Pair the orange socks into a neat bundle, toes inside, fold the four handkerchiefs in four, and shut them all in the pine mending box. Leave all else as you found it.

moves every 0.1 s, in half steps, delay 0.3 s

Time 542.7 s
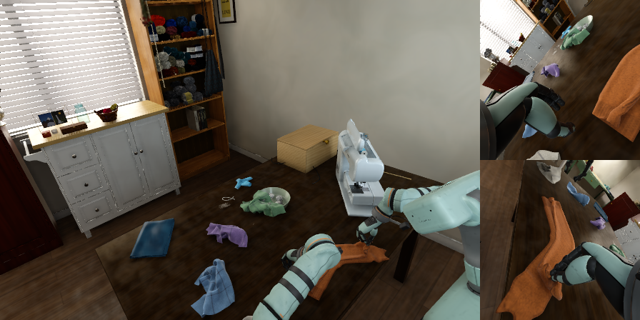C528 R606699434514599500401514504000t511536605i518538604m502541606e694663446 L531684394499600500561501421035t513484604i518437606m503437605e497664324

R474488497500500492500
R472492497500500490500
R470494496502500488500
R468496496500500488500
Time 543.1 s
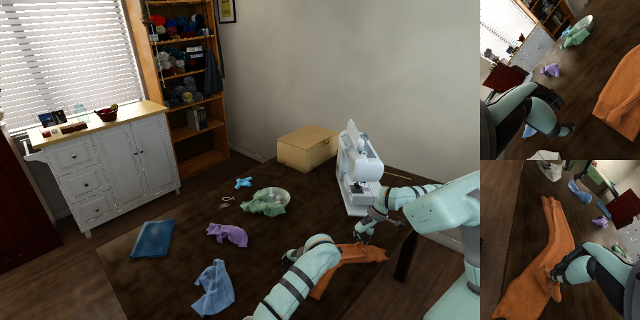C528 R602697434518598499402518504000t511536605i518538604m502541606e688662448 L531685394499600500561500421035t513484604i518437606m503437605e497664325

R466500495500500488500
R466506497500500488500
R466510497500500488500
R466514495500500488500
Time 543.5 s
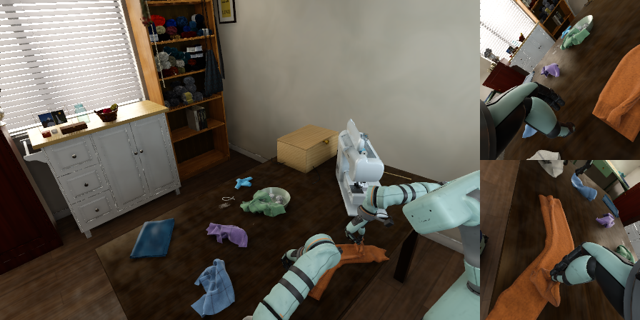C528 R596696433527596499404527503000t511536605i518538604m502541606e677660450 L531684394499600500561501421035t513484604i518437606m503437605e497664325

R468514496500500488500
R472514499502500490500
R474516497502500490500
R476518497500500490500
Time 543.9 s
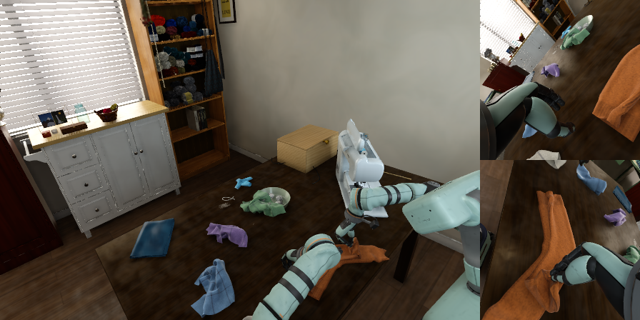C528 R588699433537593498407537503000t511536605i518538604m502541606e664659450 L531685394499600500561501421035t513484604i518437606m503437605e497664325

R478518498500500492500
R482518499502500492500
R488516498501500494500
R493508497500500498500
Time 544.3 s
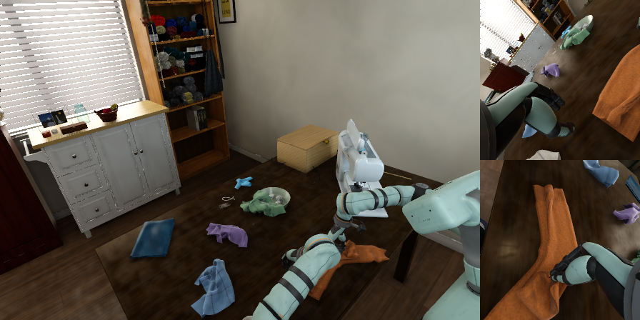C528 R582703433546589498411546503000t511536605i518538604m502541606e654660449 L531685394499600500561501421035t513484604i518437606m503437605e497664324

hold
R502496498500500500500
hold
hold
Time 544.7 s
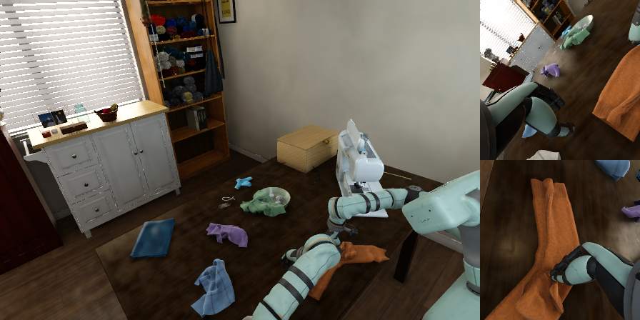C528 R578707433550587498413550503000t511536605i518538604m502541606e649661448 L531685394499600500561500421035t513484604i518437606m503437605e497664324

R494498501
R486498499
R484496499
R486496499
R492496498
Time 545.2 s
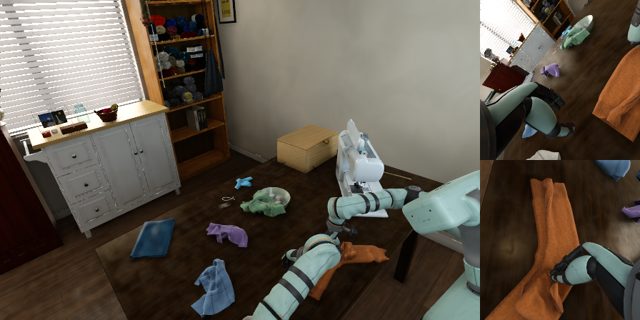C528 R578707433550587498413550503000t511536605i518538604m502541606e648661447 L531685394499600500561501421035t513484604i518437606m503437605e497664324

hold
hold
Rm502494497
Rt503508496i500499499m502499498
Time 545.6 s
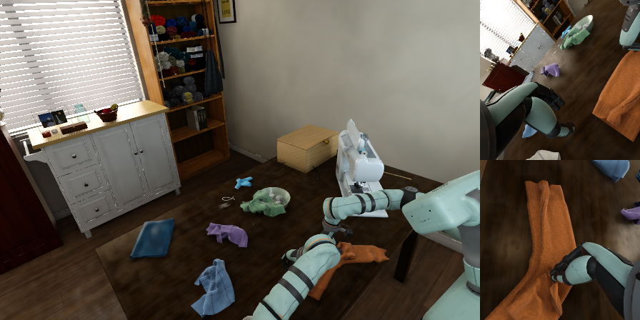C528 R574707433550587498414550503000t511536605i518538604m502541606e645661446 L531685394499600500561500421035t513484604i518437606m503437605e497664324

Rt502495500i500511502m501509500
Rt502485500i501516502m501513500
Rt502483500i500514501m501513499
Rt501488500i500512500m501511500
Rt500495500m500506500
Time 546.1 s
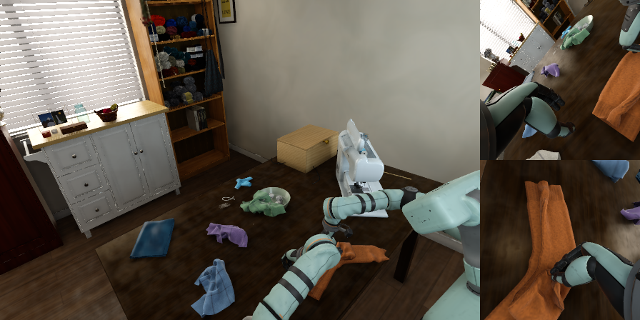C528 R574707433550587498413550503000t511535604i518543605m503546606e645661446 L531685394499600500561500421035t513484604i518437606m503437605e497664324

hold
hold
hold
hold
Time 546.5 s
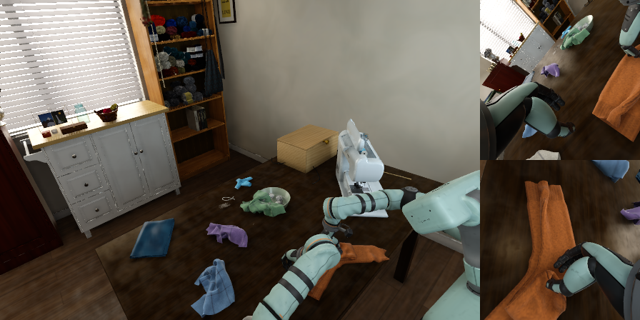C528 R574707433550587498413550503025t513520604i518558605m503558605e645661446 L531685394499600500561500421035t513484604i518437606m503437605e497664324

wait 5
R498478500500500508500
R494460501501500515500
R498458500501500518500
R504460499500500520500e525508507
R522466502501500518500
R544472504499500516500
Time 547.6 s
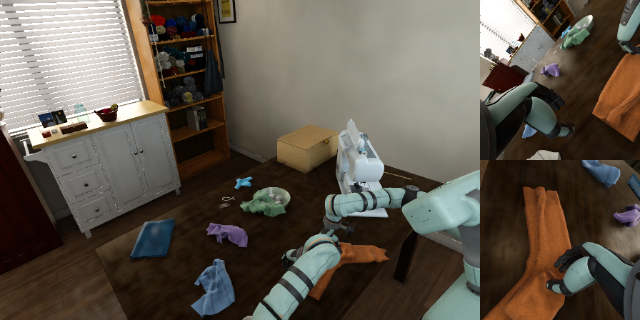C528 R573703433545589499411545504025t513520604i518558605m503559605e646659447 L531685394499600500561500421035t513484604i518437606m503437605e497664324

R568474507499500516500
R588476511499500516500
R598482511499500516500
R598488509499500516500
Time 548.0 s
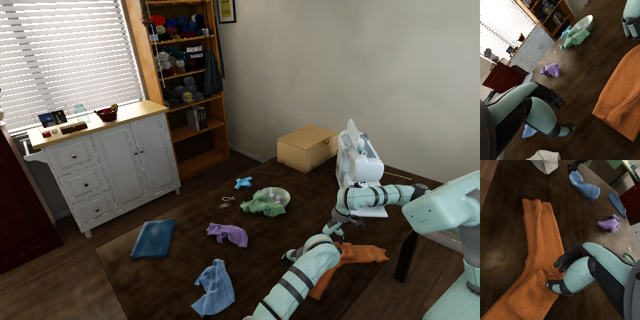C528 R577696433532595499405532504025t513520604i518558605m503559605e656660449 L531685394499600500561500421035t513484604i518437606m503437605e497664324

R586496507501502516500
R577504505501504516500
R571512502499504514500
R565518500499504514500
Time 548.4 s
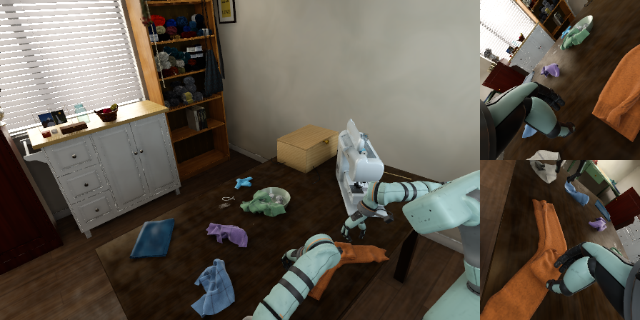C528 R597692436518598499402518504025t513520604i518558605m503559605e683660449 L531684394499600500561500421035t513484604i518437606m503437605e497664324

R557522501499506514500e582498457
R549522499500504510500
R529512499499502506500
hold
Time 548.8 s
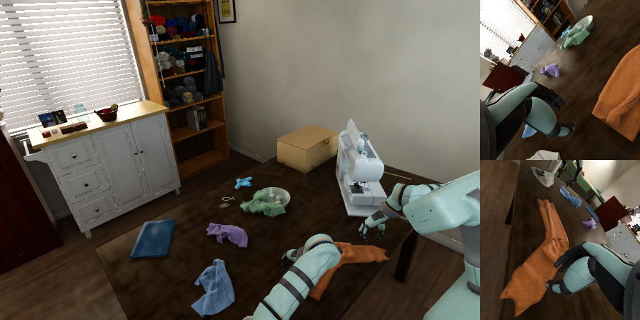C528 R612695436505600500400505507025t513520604i518558605m503559605e706659441 L531684394499600500561500421035t513484604i518437606m503437605e497664324

hold
hold
R502510492500498500500
R502524488500496500500
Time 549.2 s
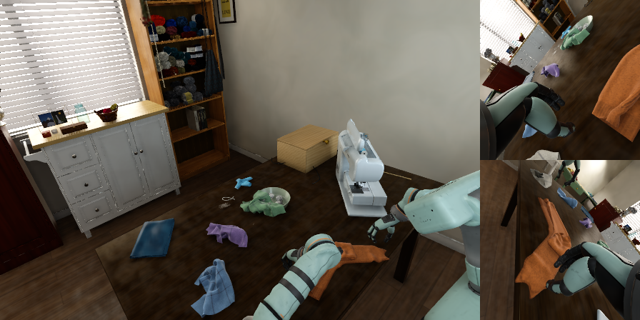C528 R619699436499600500400500509025t513520604i518558605m503559605e716657435 L531684394499600500561501421035t513484604i518437606m503437605e497664324

R500528488500496500500
R500528488502496498500
R500528488502496500500
R500526490500496500500
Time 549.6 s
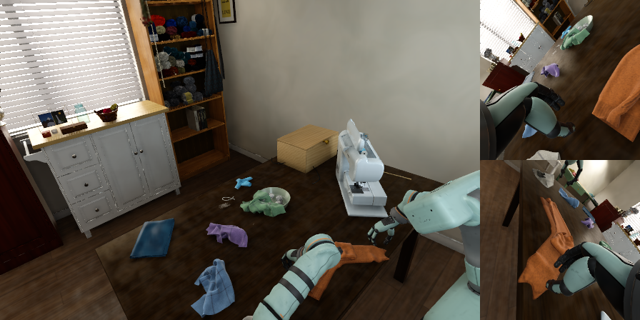C528 R619702435500600499400500507025t513520604i518558605m503559605e716659435 L531684394499600500561501421035t513484604i518437606m503437605e497664324

R502514492
R501502496
hold
hold
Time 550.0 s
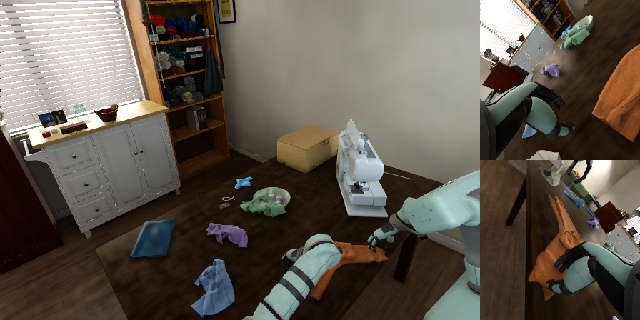C528 R619708433500600500400500504025t513520604i518558605m503559605e715664435 L531684394499600500561500421035t513484604i518437606m503437605e497664324

hold
R500498498
R500500498
R500502498
R500502498
R502502498
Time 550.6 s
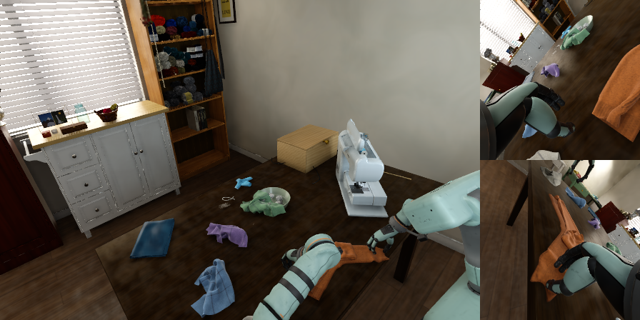C528 R619709433500600500400500504025t513520604i518558605m503559605e715664435 L531684394499600500561500421035t513484604i518437606m503437605e497664324

hold
R500500498
R500502498
hold
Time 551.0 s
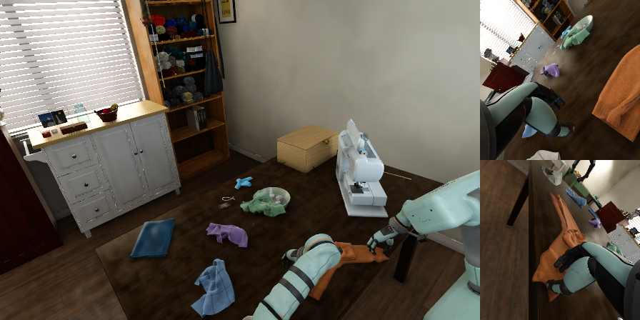C528 R619710433500600500400500504025t513520604i518558605m503559605e715665435 L531685394499600500561500421035t513484604i518437606m503437605e497664324

hold
Rm501500500
hold
R500500498i499500500
R500502498
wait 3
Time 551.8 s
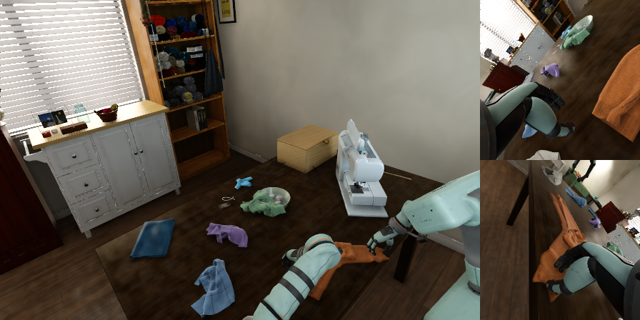C528 R618711433500600500400500504025t513520604i517558605m504558605e715665435 L531684394499600500561501421035t513484604i518437606m503437605e497664324

Ri500501500m499500501
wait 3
Rt500505500i500496500m500495500
R500502500
R496502499t500505500m500495500
R496500499t500505500i500496500m500495500
R496502499t500505500
R496502499t500505500i501497501m500496501
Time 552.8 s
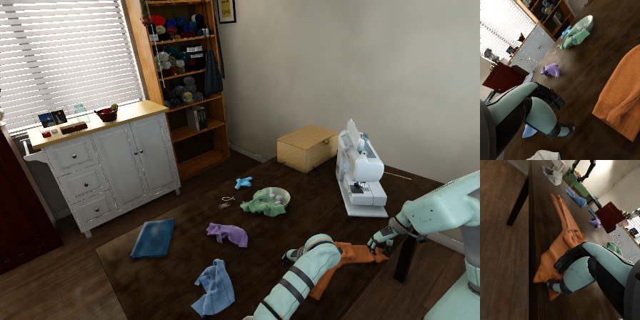C528 R618711433500600500400500504019t513523605i517555605m503554605e715666435 L531684394499600500561501421035t513484604i518437606m503437605e497664324

R496500499t500505500i501497501m500496501
R496502499t500505500i500496500m500495500
R496502499t500505500i500495500m500495500
R496502499t500506500i500495500m500495500
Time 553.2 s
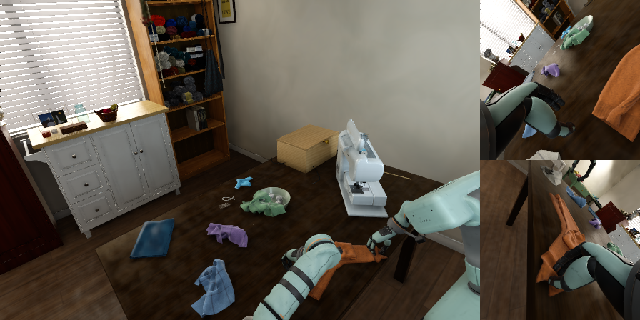C528 R617711433500600500400500504009t513528605i517550605m503549605e714667436 L531684394499600500561501421035t513484604i518437606m503437605e497664324

Rt500506500i500496500m500495500
Ri500495499m500494500
Rt500503499i500495499m500499500
Rt500503498i500494498
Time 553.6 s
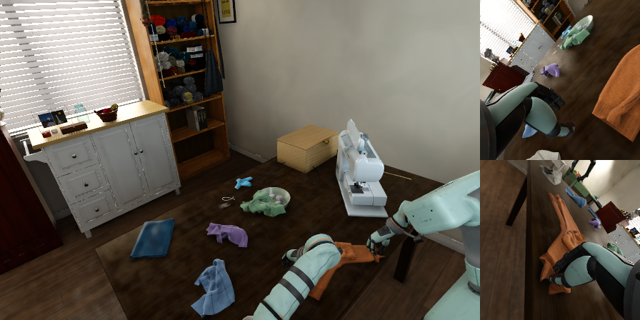C528 R616711433500600500400500504000t513531605i518545605m503544605e712668436 L531684394499600500561501421035t513484604i518437606m503437605e497664324

Rt500510497i499497499m501497498
R502502498t501515496i499495498m501495498
Rt501520494i499492497m501493498
Rt502521493i499491496m500493497
